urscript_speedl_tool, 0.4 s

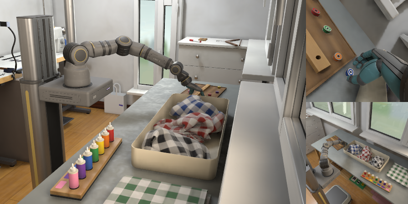R 251 552 1644, 5 100 -1, 98 -5 -21, 31, tips 13 18 105, 20 61 105, 5 61 105. Base. Camera 580, 1 32 95, 100 -2 0

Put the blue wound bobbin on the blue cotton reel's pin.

speedl(in_tool([0.000, -0.001, 0.023, 0.00, 0.00, 0.00]), a=5)
rq_move(158)
set_thumb([0.000, 0.000, 0.000])
set_index([0.000, 0.000, 0.000])
set_middle([0.000, 0.000, 0.000])
set_base([0.000, 0.000, 0.000])
